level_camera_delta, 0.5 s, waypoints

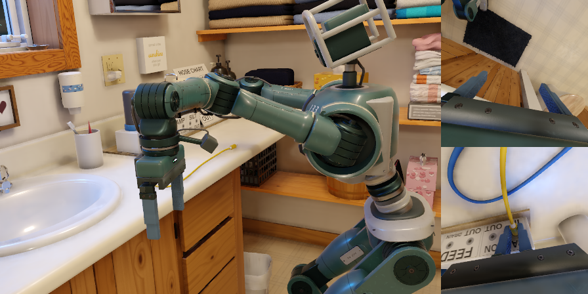R -293 386 1559, -43 87 24, -48 1 -88, 14. L -114 319 713, 0 100 0, -25 0 -97, 110. Base. Camera 442, -1 26 96, 100 5 0

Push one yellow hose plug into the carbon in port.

R491500506501500503486 L499501501500500500500 B500500500
